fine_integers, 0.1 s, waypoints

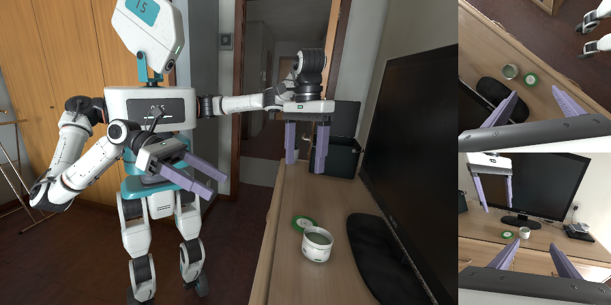R 575 39 161, 68 63 -37, 70 -71 7, 80. L 589 296 172, 12 -3 -99, -99 -1 -12, 92. Camera 963 -135 386, -83 45 -33, 47 88 2
57543,3870,16090,-21431,-9283,-14885,8025,58895,29585,17242,-21814,21565,-1637,9200

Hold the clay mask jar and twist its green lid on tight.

59013,6666,15813,-21589,-9111,-14721,8025,60283,29261,16459,-23657,20024,-1102,9200
